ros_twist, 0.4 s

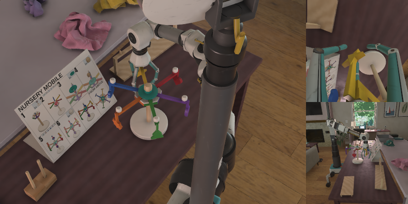R 531 -614 106, -1 3 -100, -93 38 2, 75, tips 0 -44 199, 38 22 199, -38 22 200. Base. Camera -153 409 1574, 32 -52 -79, -86 -51 -1

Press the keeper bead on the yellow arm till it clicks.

twist: {linear: {x: 0.010, y: -0.011, z: 0.036}, angular: {x: 0.00, y: 0.00, z: 0.00}}
gripper: {position: 0.075}
thumb: {thumb_x: 0.000, thumb_y: 0.000, thumb_z: 0.000}
index: {index_x: 0.000, index_y: 0.000, index_z: 0.000}
middle: {middle_x: 0.000, middle_y: 0.000, middle_z: 0.000}
cmd_vel: {linear: {x: 0.000, y: 0.000}, angular: {z: 0.000}}
